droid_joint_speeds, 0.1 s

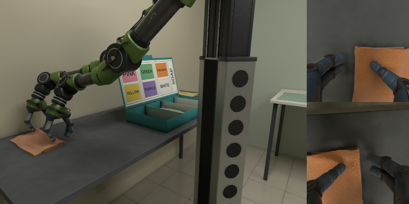R joints 9 38 41 36 -58 113, 712 -265 35, -1 -1 -100, -72 -69 2, 44, tips 0 -31 145, 12 30 146, -12 30 147. L joints -41 41 35 -40 -75 -84, 583 -129 34, 0 -2 -100, 72 69 -2, 44, tips 0 31 145, 12 -30 146, -12 -30 146. Torso joints 678. Base. Camera 309 799 399, -16 -96 -23, -99 16 0

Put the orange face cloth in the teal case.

[0.00, 0.09, -0.28, 0.08, 0.15, -0.14, 0.65, 0.000, 0.000, 0.000, 0.000, 0.000, 0.000, 0.000, 0.000, 0.000, 0.00, 0.14, -0.38, -0.05, 0.19, 0.17, 0.65, 0.000, 0.000, 0.000, 0.000, 0.000, 0.000, 0.000, 0.000, 0.000, 0.000, 0.000, 0.000, 0.00]
